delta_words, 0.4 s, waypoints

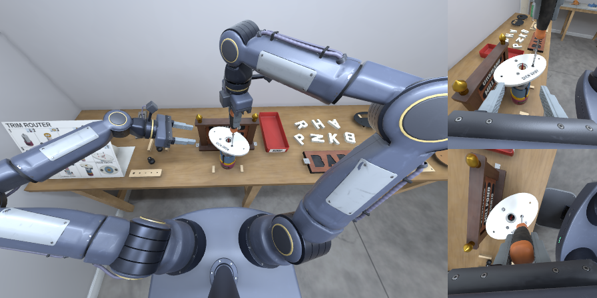R 35 361 357, 0 100 1, 34 1 -94, 29. L -125 438 357, 86 47 21, 23 1 -97, 60. Base. Head -3 56. Camera 728, 0 83 55, 100 0 0

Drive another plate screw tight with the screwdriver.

R left 3 down 3 away 2 cw 52 tipleft 1 close 29 L right 0 B500500500
